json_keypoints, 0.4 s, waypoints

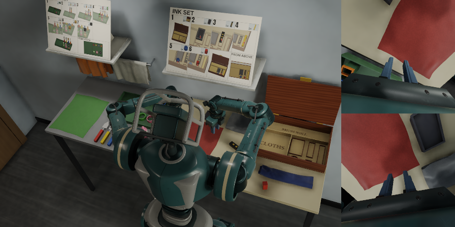R 476 3 65, -3 7 -100, 94 -33 -5, 28. L 481 214 65, -2 -8 -100, -94 -33 5, 27. Base. Camera -568 -419 1512, 56 36 -75, 39 -91 -15
{"right": {"points": [479.3, -5.2, 184.9, 453.2, 11.3, 66.5, 498.4, -4.6, 64.0]}, "left": {"points": [483.5, 223.7, 185.1, 458.5, 206.6, 66.6, 503.1, 222.0, 64.4]}, "base": [0.0, 0.0, 0.000]}

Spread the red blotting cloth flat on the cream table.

{"right": {"points": [526.9, 6.1, 160.8, 497.3, 6.6, 42.1, 545.2, 6.2, 39.8]}, "left": {"points": [532.8, 210.0, 162.3, 504.7, 208.7, 43.2, 551.9, 208.8, 41.5]}, "base": [0.1, 0.0, 0.000]}
